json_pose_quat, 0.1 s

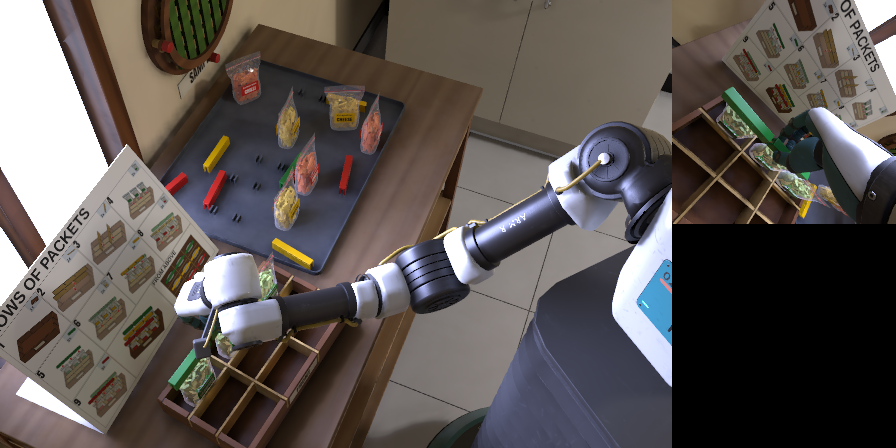R 546 -416 950, -24 2 -97, 68 -71 -19, 8, tips 17 37 125, 22 62 124, 3 59 122, -10 40 66, -21 39 59. Base. Camera 623 180 2044, -27 -51 -82, -89 45 0
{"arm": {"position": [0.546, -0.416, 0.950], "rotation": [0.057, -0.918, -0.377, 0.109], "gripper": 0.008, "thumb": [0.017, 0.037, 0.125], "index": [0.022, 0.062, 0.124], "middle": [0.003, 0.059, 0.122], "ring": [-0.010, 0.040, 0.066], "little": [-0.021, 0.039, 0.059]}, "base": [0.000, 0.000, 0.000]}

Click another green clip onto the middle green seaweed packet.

{"arm": {"position": [0.547, -0.416, 0.949], "gripper": 0.000, "thumb": [0.018, 0.051, 0.121], "index": [0.022, 0.056, 0.122], "middle": [0.004, 0.054, 0.119]}}
